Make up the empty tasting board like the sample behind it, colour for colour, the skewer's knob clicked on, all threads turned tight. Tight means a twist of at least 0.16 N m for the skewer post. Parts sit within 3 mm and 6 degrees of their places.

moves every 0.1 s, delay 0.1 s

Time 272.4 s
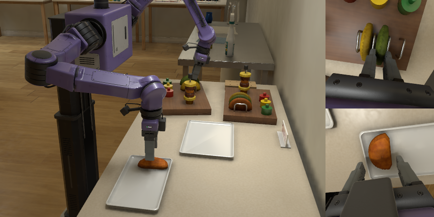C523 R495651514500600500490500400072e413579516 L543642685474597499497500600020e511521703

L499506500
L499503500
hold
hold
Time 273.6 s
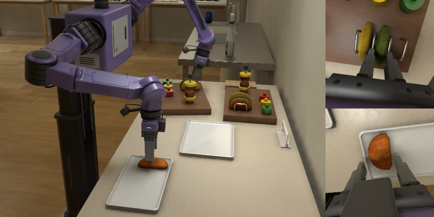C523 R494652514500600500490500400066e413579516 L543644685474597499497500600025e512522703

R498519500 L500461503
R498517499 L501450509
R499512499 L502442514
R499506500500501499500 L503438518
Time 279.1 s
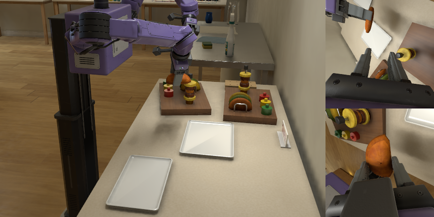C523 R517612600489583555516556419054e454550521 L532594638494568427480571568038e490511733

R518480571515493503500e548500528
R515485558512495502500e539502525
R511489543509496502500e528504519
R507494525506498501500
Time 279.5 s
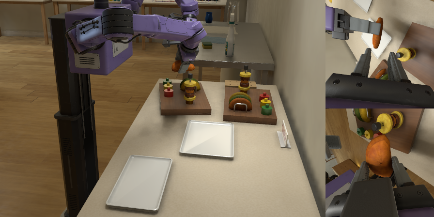C523 R522606621481574565520568429054e470548530 L532594638494568427480571568038e490511733

hold
hold
hold
hold
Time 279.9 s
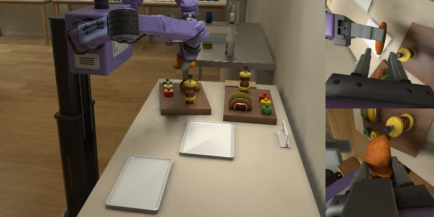C523 R524605626480571568520571432054e474549533 L531594638494568427480571568038e490512733

hold
L499502498
L499505494500500500497
L498510489
L498514485500500500497
L498517482
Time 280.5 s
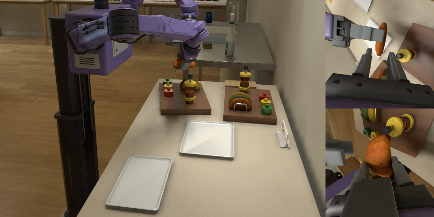C523 R524605626480571568520571432054e474549533 L531595637494568427480571568035e491512732

L498518482500500499497
L498515485
L498511489500499499497
hold
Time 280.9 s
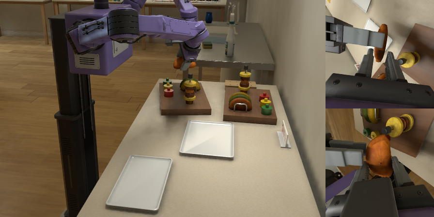C523 R524605626480571568520571432054e474549533 L531601631495568427480571568029e497514729

L499503497500500500497
hold
L500500500500500500497
L500500500
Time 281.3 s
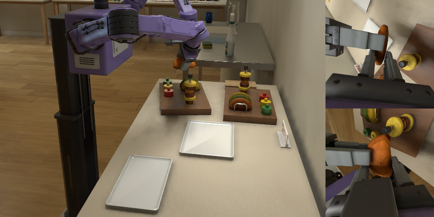C523 R524605626480571568520571432054e474549533 L530602630495568427480571568023e499515727

hold
hold
R500499500500500500518
hold
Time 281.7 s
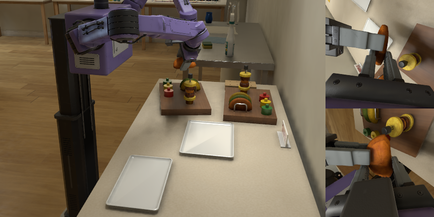C523 R524605626480571568520571432054e474549533 L530602630495568427480571568022e498514728

hold
L500500500500500500497
L500500500500500500496
R500497497 L500500500500500500508
R502493493 L500500501501500500500
R504485486 L501501509503501501508
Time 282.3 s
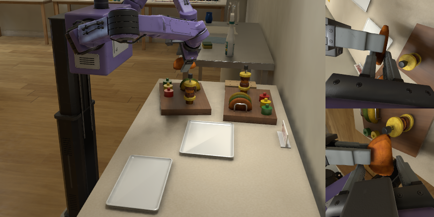C523 R524605626480571568520571432072e474549533 L530602630495568427480571568020e498514727

R506480477499500499500 L503503519507502502500
R505483460492500497500 L506507537513504503500
R503490444485500495500 L510512552518506504500
R501499431478500494500e472486487 L512520565522507505500
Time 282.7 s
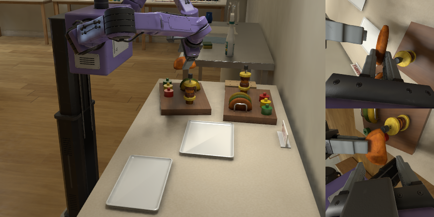C523 R525600619481572566521569431072e471547531 L531603635493573432481566572020e496512726

R500505424475500493500 L513526571525508505500
R501510420473500493500 L513532574526508505500
R501513419473500492500 L514535574527508505500
R501517419473500492500e475498489 L514537574527508505500
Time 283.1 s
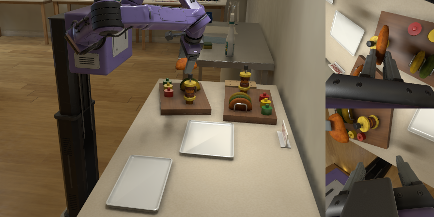C523 R526600596487588546525548416072e461543527 L535611656484587453484545588020e493509721

R500520420473500492500e477503489 L514537574526508504500
R500523423474500493500e479506489 L513537571525508503500
R501522429476500494500e482507490 L512536565523507503500
R500519443480500495500 L509531551518506502500
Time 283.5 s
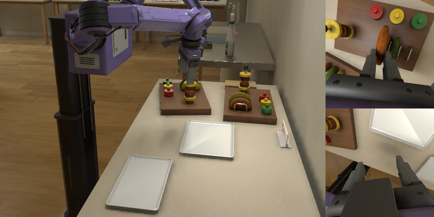C523 R526606570495598520528520406072e453543524 L540623679476595480491518598020e498510712

R500515459485500496500 L506524537513504501500
R500510476 L504515521508503500500
L501507511504501500500
hold
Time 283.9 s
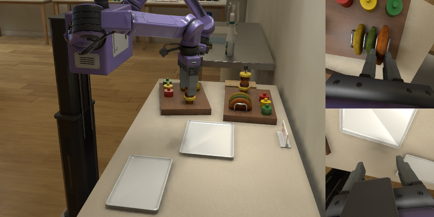C523 R526611555500600502528502404072e449545521 L542631693474597498496501600020e504514706

R500500499499500500500
L500500500
R500500500
L500501500
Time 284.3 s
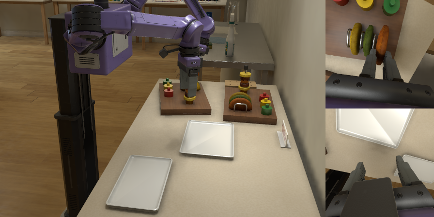C523 R526612554500600500528500404072e449545521 L543632694474597499496500600020e504514706

L500502500
L500505500
L500509500
L499514500
